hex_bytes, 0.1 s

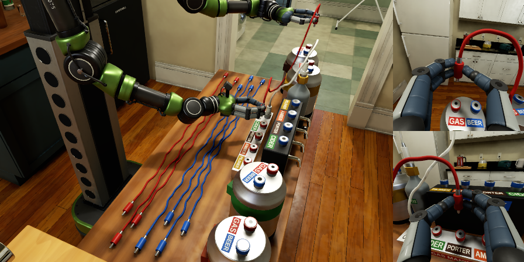R 212 576 830, 98 0 -20, -20 -7 -98, 11, tips 0 -15 142, 12 14 146, -12 13 146. L 472 421 1231, 91 0 -41, -41 0 -91, 11, tips 0 14 142, 12 -14 146, -12 -14 146. Base. Camera 747, 0 63 78, 100 0 0

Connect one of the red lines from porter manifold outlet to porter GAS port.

7EC801800800800800FFF8008008008008008008008008007EB802800800800800FFF800800800800800800800800800800800800
